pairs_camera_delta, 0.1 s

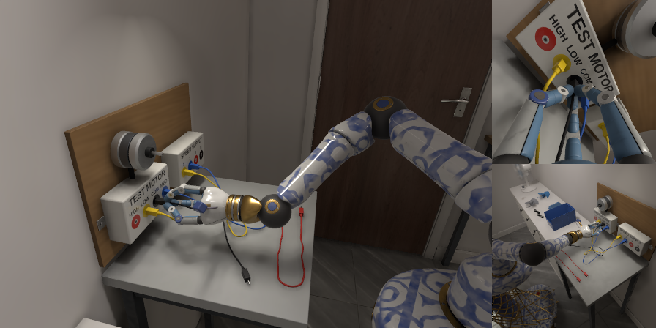R -180 92 707, -97 -4 26, 18 -80 56, 2, tips 0 -9 146, 7 4 146, -10 3 145. Camera 505, 2 -90 -43

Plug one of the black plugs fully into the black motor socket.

position x=-13 y=+0 z=+1 rotation rx=+0.1 ry=-0.5 rz=+0.2 grip=+6 thumb thumb_x=+0 thumb_y=+16 thumb_z=-9 index index_x=-20 index_y=-12 index_z=-13 middle middle_x=+22 middle_y=-10 middle_z=-13
